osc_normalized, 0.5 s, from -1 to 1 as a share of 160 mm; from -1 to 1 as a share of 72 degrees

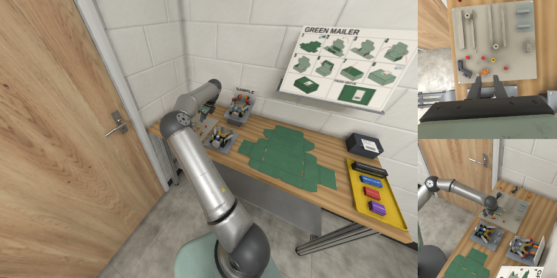R 679 -96 122, 23 20 -95, 66 -76 0, 26. Base. Head -21 44. Camera 9 121 627, 67 -26 -69, -36 -93 0

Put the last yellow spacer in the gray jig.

[0.323, 0.106, -0.343, -0.148, 0.171, 0.000, 0.52, 0.000, 0.000, 0.000, 0.000, 0.000]
